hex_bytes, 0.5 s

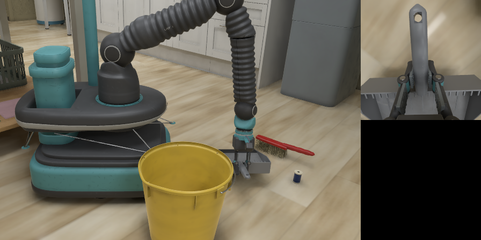R 255 692 1082, 2 98 -21, -100 0 -6, 20. Camera 798, 2 42 91, 100 -4 0

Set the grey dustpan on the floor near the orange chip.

95A7FBB7B7E17F3815FEC
